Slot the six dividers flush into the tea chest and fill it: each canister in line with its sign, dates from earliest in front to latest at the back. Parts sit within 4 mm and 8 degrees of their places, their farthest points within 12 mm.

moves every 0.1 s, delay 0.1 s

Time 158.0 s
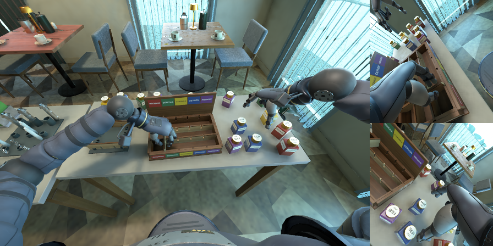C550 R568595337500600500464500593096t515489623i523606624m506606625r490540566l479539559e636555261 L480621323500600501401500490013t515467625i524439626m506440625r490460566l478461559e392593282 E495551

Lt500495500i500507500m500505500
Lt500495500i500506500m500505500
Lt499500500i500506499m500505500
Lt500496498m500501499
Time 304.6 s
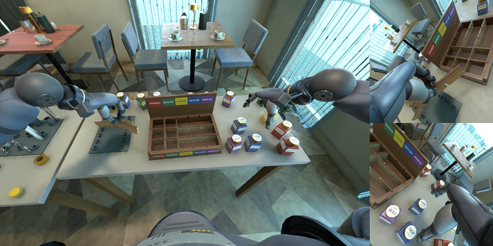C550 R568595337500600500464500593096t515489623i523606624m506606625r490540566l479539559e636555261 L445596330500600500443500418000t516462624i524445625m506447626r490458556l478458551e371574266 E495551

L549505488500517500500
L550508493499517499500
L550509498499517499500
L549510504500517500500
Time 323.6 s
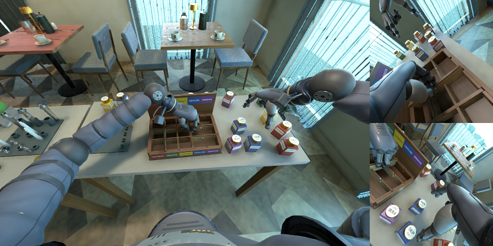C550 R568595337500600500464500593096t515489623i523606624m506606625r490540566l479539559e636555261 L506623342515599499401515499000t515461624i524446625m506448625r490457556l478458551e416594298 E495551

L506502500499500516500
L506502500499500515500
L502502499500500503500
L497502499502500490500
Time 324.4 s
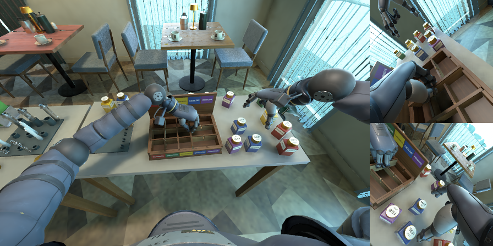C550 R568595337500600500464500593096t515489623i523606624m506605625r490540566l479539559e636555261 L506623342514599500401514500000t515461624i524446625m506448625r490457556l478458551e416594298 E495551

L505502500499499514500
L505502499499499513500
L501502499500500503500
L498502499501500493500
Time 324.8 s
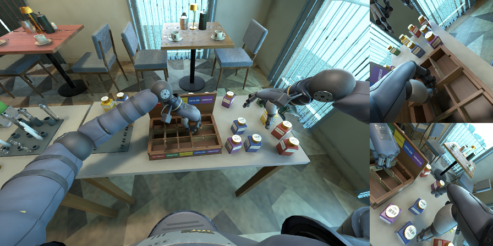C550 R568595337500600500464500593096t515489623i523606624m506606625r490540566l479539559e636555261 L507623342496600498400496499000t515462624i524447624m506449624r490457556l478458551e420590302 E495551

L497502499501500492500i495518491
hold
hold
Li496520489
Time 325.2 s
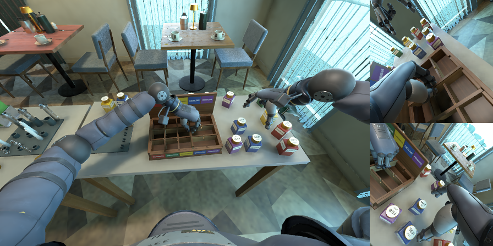C550 R568595337500600500464500593096t515489623i523606624m506606625r490540566l479539559e636555261 L507624342504600499400504499000t514461624i522447624m506448624r490457556l478458551e418592300 E495551

hold
hold
Li495518491
hold
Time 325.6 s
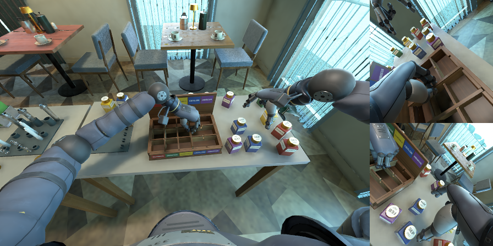C550 R568595337500600500464500593096t515489623i523606624m506606625r490540566l479539559e636555261 L507624342504600499400504498000t515461624i525447624m506448624r490457556l478458551e418592300 E495551

hold
Li494516492
hold
Li493515493
Li492512494
Li493516492
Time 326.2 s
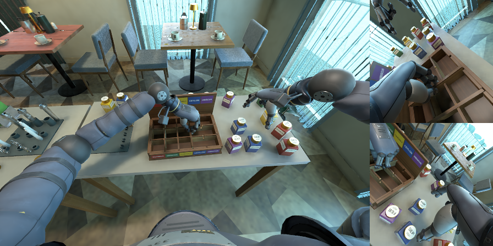C550 R568595337500600500464500593096t515489623i523606624m506605625r490540566l479539559e636555261 L507624342504600499400504498000t515461624i523447625m506448624r490457556l478458551e418592300 E495551

Lt505459476i496521489
Li494518491
Li493515493
Li494517491
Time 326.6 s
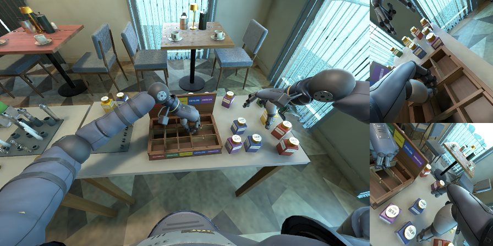C550 R568595337500600500464500593096t515489623i523606624m506606625r490540566l479539559e636555261 L507624342504600499400504498000t515461624i526447625m506448624r490457556l478458551e418592300 E495551

hold
hold
Lt505459476i495520490
hold
hold
Li495519490
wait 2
L499501500501500498500
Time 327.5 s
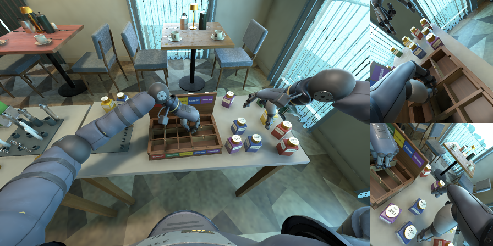C550 R568595337500600500464500593096t515489623i523606624m506605625r490540566l479539559e636555261 L507624342504600499400504499000t515461624i523447625m506448624r490457556l478458551e418592300 E495551

L498501500502500494500
L500501500501500498500
L503501500500500508500
L504501500500500509500
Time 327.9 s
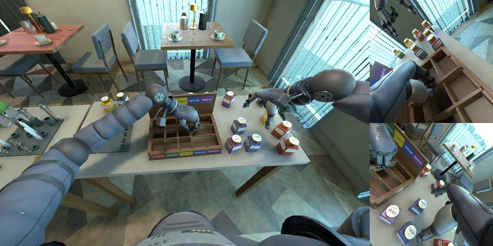C550 R568595337500600500464500593096t515489623i523606624m506606625r490540566l479539559e636555261 L507624342506600500400506499000t515461624i523447625m506448624r490457556l478458551e418592300 E495551

L501502500501500500500
L499503499501500495500
L498505499
L499507499
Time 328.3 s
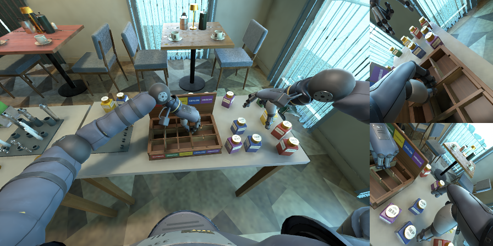C550 R568595337500600500464500593096t515489623i523606624m506605625r490540566l479539559e636555261 L507624342504600501400504499000t514461624i523447624m506448624r490457556l478458551e418593300 E495551

L500509499
L500511499
L500512499
L500511500
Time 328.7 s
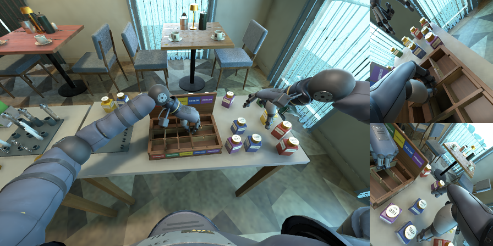C550 R568595337500600500464500593096t515489623i523606624m506606625r490540566l479539559e636555261 L507626342504600501400504499000t514461624i523447624m506448624r490457556l478458551e418594299 E495551

L500506500
L499506500
hold
hold
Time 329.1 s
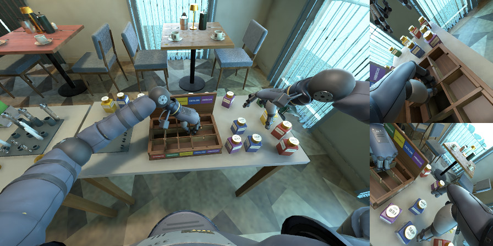C550 R568595337500600500464500593096t515489623i523606624m506606625r490540566l479539559e636555261 L507627342505600502400505499000t514461624i523447624m506448624r490457556l478458551e418594299 E495551

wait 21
R500501503t500503501i500497501m500498500 L499507499501500500500
R499501505500501500500t500515501i500487501m500490500 L499508499503500500500
R498502505t500516501i500485501m500488500 L500509499503500501500
R498502505500501500500t500513500i501489500m500488500
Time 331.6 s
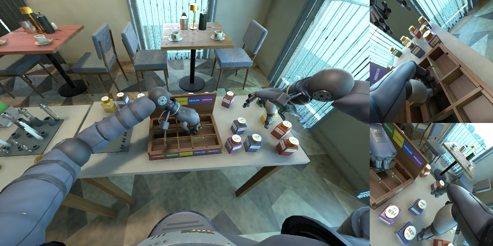C550 R568596339500600500465500594086t515498624i523596626m506599625r490540566l479539559e636556262 L507627342505600505400505499000t514461624i523447624m506448624r490457556l478458551e417594299 E495551

R499504506t500512500i501490500m500488500 L499507499e497500500
R499505507500501500500t500514500i500489500m500488500 L499505500
R498507508t500508500i500489500m501488500 L499504500499500500500
R497508509500501500500t500505500i500495500m501490500 L499502500498500500500t504467483i497515493m499517490
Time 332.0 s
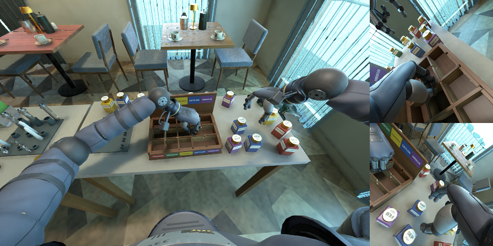C550 R567596340500600500466500594058t515512624i524584626m506586625r490540566l479539559e635557264 L507626342504600505400504499000t514461624i523447624m506448624r490457556l478458551e416593299 E495551

R497509509t500502500i500495500m500495500 L499501500t501488496i499505498m500506497
R497510508500501500500t500499500i500499500m500499500 L500499500t500501500i500499500m500499500
R497510507500502500500t500509499i499494499m500496499r500500498l500501499 L499491499500498500500t500502500i501498500m500498500
R498510507t500502500i500498500m500498500r500501500l500501500 L497481498500495499500t500503500i500497500m500497500
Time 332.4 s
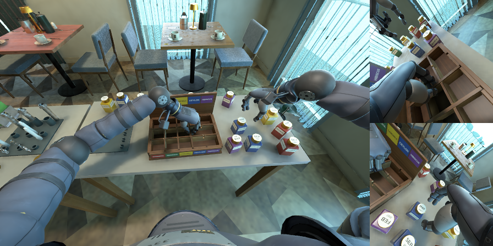C550 R566601344500600500468500595046t515516624i524577626m506577625r490540566l479539559e633560268 L507626341503600503400503499003t515463625i523445625m506447625r490457556l478458551e416592299 E495551

R498510507t500508499i500495499m500495499r500500499 L491469497500490499500t500503500i500496500m500496500
R497510506500501500500t500497500i500501500m500501500r500500501l500500501 L484462494500486500500t500503500i500496500m500495500r500501502l500501502
R498509505 L475463492500484501500t500505500i501495500m500493500r500501504l500501503
R498508504 L468470490499482501500r500503505l501502506
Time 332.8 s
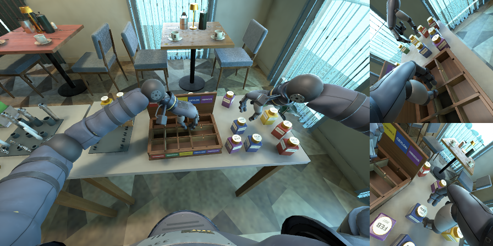C550 R565605347500600500469500595036t515522624i523573625m506573625r490540566l478540559e632561270 L503614340504600504401504485010t514466624i523441625m506443625r490458556l478458551e411589299 E495551

R498506503 L463478491499481500500i501497501r500501506l500501504
R499506502500501500500 L459484492499482500500t501501500r500500504l500500502
R500506502 L456490494499482501500m500499500r500500504l500500502
R500505502 L455494497499481501500r500500502
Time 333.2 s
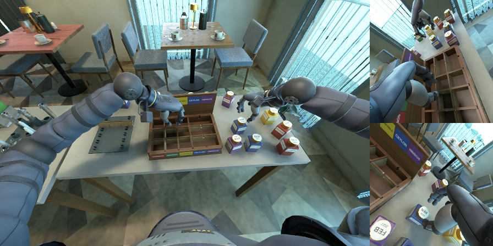C550 R564608349500600500470500595042t515518624i523575625m507576625r490540566l478539560e632563271 L485603336502600504410503456018t515470624i524437626m506437625r490459563l478460556e394584290 E495551

R500503501 L454498499499482500500r500500502
L453502501499482500500l501500502
R499500500 L453504504499482500500r500500501
L454506507499482500500
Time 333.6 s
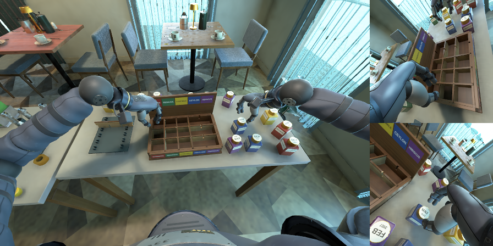C550 R564609349500600500470500595042t515518624i523575625m507576625r490540566l478539560e632563272 L465603336501600503427503432018t515470624i524437626m506437625r490459566l478460559e381582277 E495551

L454509509499481501500l500501501
L454511511499481501500e482492474
L455511514500482500500e486492478
L457512516500482500500e490494483
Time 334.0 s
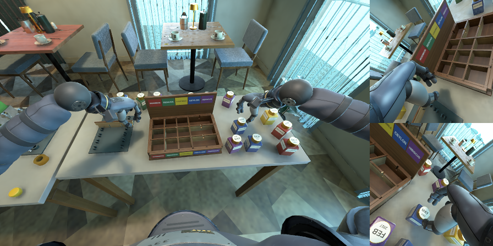C550 R564609349500600500470500595042t515518624i523575625m507576625r490540566l478539560e632563272 L444607340500600502448502414018t515470624i524437626m506437625r490460566l478461560e373579266 E495551

L459514519499481500500
L461514520499481500500
L465515520499482500500
L469514520500482501500
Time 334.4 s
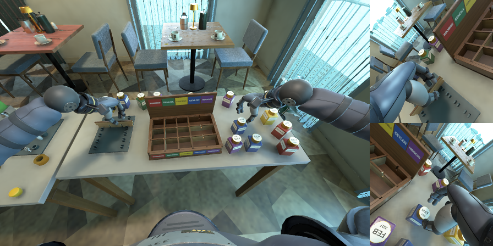C550 R564609349500600500470500595042t515518624i523575625m507576625r490540566l478539560e632563272 L429612348500600501471501404018t515470624i524437626m506437625r490460566l478461560e371578263 E495551

L475513517500483501500
L482511514500484500500
L489508509500487500500
L495504505500491500500
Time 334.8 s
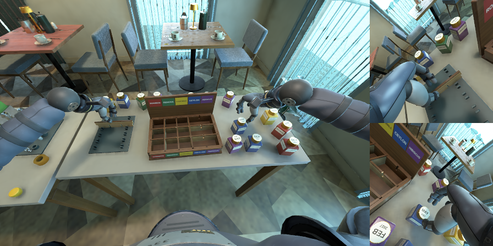C550 R564609349500600500470500595042t515518624i523575625m507576625r490540566l478539560e632563272 L417618356500600500499500400018t515470624i524437626m506437625r490460566l478461560e373581264 E495551

hold
L500500500500499500500
hold
L500500500
L500501500
L501508500
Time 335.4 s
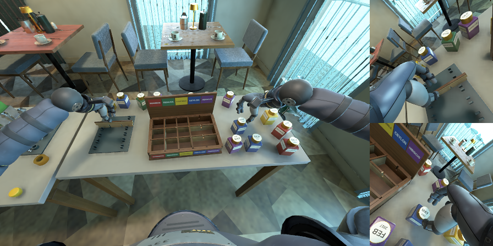C550 R564609349500600500470500595042t515518624i523575625m507576625r490540566l478539560e632563272 L416619357500600500505500400018t515470624i524437626m506437625r490460566l478461560e373581265 E495551

L501515500500500501500
L500517500
L500515500t500496500i500505500m500503500
L500510500t500495500i500506500m500504500
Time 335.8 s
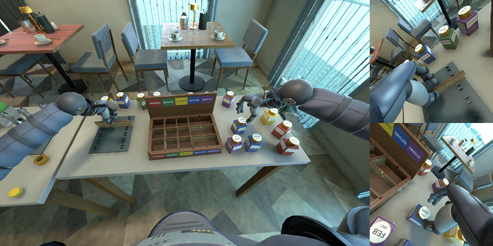C550 R564609349500600500470500595042t515518624i523575625m507576625r490540566l478539560e632563272 L416624357499600500505500400018t515470624i524437626m506437625r490460566l478461560e374584264 E495551

L500506499t500495500i500506500m500504500
Lt500495500i500506499m500504500
Lt500495500i500506500m500504500
Lt500495500i500506500m500504500
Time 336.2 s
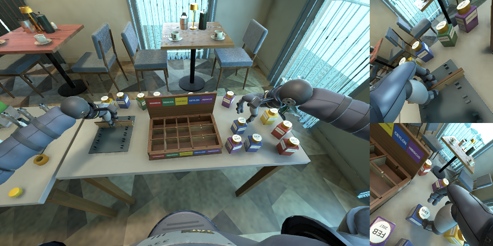C550 R564609349500600500470500595042t515518624i523575625m507576625r490540566l478539560e632563272 L416627356499600500505500400007t515464624i524444626m506441625r490460566l478461560e374584264 E495551

Lt500501500i499500500m500505500
Lm500505500
Lt500496499i499503499m500500499
Lt501488496i499508498m500501498r500500499l501499499
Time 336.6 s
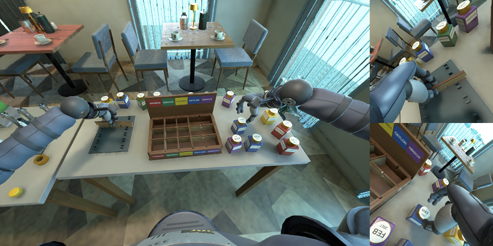C550 R564609349500600500470500595042t515518624i523575625m507576625r490540566l478539560e632563272 L416627356499600500505500400004t515465625i523446626m506446626r490460566l478461560e374584264 E495551

Lt501481494i498511497m500503497r500500497l501500497
Lt502480493i498511496m500507497
L500499500i497511496r500500497l501500497
L501493499500503500500i497512495r500500497l501499497
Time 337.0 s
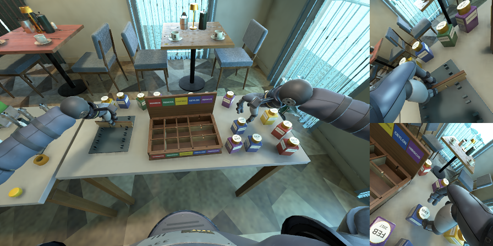C550 R564609349500600500470500595042t515518624i523575625m507576625r490540566l478539560e632563272 L416627356499600500505500400000t515462624i524447626m507445625r490460563l479461557e374584264 E495551

L504486497500507500500
L511480493500511500500t502482493r500500497l500500498
L518477488500514500500m499506497l500500498
L527477483500517500500r500499497l500500498
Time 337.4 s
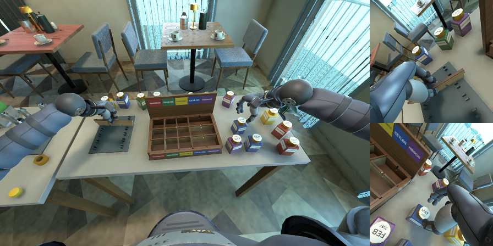C550 R564609349500600500470500595042t515518624i523575625m507576625r490540566l478539560e632563272 L420620354499600500493500400000t515462625i525448626m507445625r490460560l479460554e373581263 E495551

L535479480500518500500
L541482480500518500500r500499498l500499498
L545486481499517499500e505499512
L547489482499517499500
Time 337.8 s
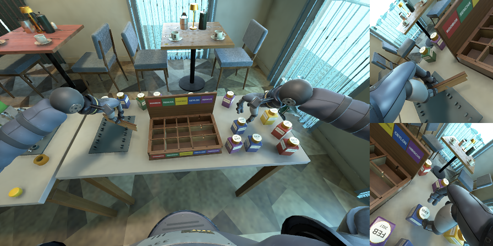C550 R564609349500600500470500595042t515518624i523575625m507576625r490540566l478539560e632563272 L435612346499600501467500406000t515462625i525448626m506445625r490459557l479460552e374580266 E495551

L548490484500517500500t503482493r499499499l500499499
L550493486500517500500
L551494489500517499500
L551496491500517500500
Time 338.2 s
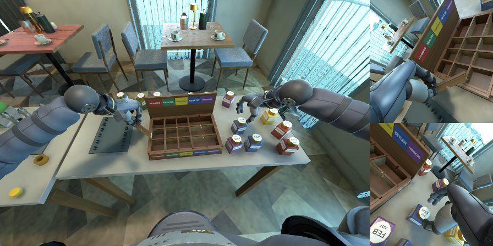C550 R564609349500600500470500595042t515518624i523575625m507576625r490540566l478539560e632563272 L454608340499600501447500415000t515462625i525448626m506445625r490458556l478459551e379582274 E495551

L551497493500516500500
L551498495499516499500
L551499498500517499500
L552500500500517500500
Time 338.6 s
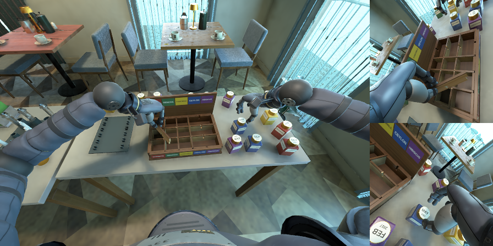C550 R564609349500600500470500595042t515518624i523575625m507576625r490540566l478539560e632563272 L479607336500600500425500434000t515462625i525448626m506445625r490458556l478458551e395586290 E495551

L552502502500517500500
L551503505500517500500
L549504507500517499500
L545506509501517499500
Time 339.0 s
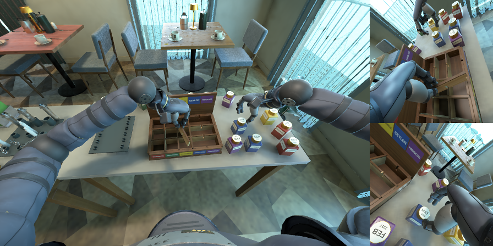C550 R564609349500600500470500595042t515518624i523575625m507576625r490540566l478539560e631563272 L502608338499600500410499456000t515462625i525448626m506445625r490458556l478458551e413587301 E495551

L541508509501518499500t504482493i496512495r500499499
L534508509500517499500
L525509508500515499500
L514508505501511500500
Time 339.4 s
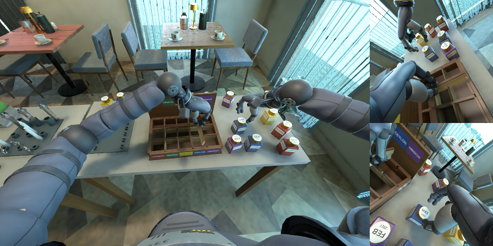C550 R564609349500600500470500595042t515518624i523575625m507576625r490540566l478539560e631563272 L518612341500600500402500480000t516462625i524448626m506445625r490457556l478458551e427586306 E495551

L506506502501508500500
L501503501
L500501500500501499500
hold
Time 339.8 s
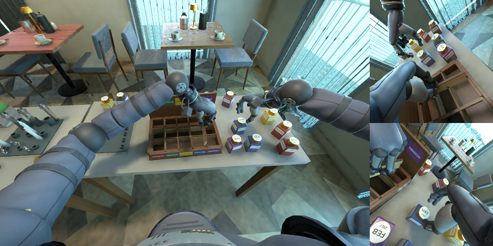C550 R564609349500600500470500595042t515518624i523575625m507576625r490540566l478539560e632563272 L521614342500600500400500490000t516462625i524448626m506445625r490457556l478458551e430586306 E495551

L500500500500500500500
hold
L499500500500499500500
L498502501500494498500e493501498
L498504501501490497500
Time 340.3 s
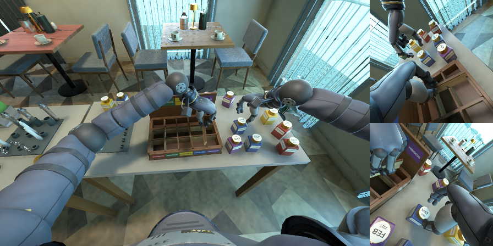C550 R564609349500600500470500595042t515518624i523575625m507576625r490540566l478539560e631563272 L521614343501600500401501489000t515462625i524448626m506445625r490457556l478458551e429586306 E495551

L499505500501493498500
L500506500
L500507500i496513495
L500509500
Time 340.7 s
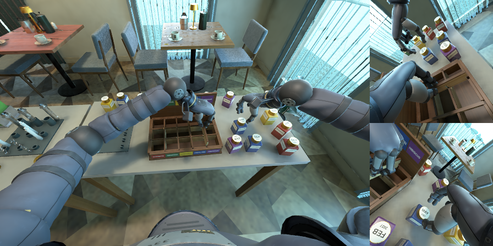C550 R564609349500600500470500595042t515518624i523575625m507576625r490540566l478539560e632563272 L521616343503600501402503481000t515462625i524448626m506445625r490457556l478458551e427588305 E495551

L499511500
L499513500
L499512500
hold
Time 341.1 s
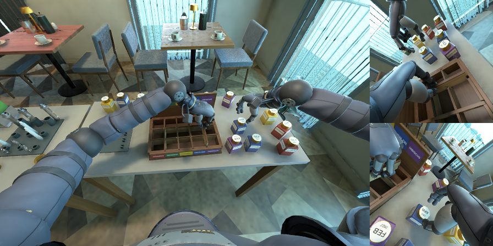C550 R564609349500600500470500595042t515518624i523575625m507576625r490540566l478539560e632563272 L521619343504600502402504481000t515462624i522448626m506446625r490457556l478458551e427590305 E495551

hold
hold
L499503500500501500500t505478491i498516493m499508496l500500501
L499505499500502499500t507465482i496522489m499515492r500500501
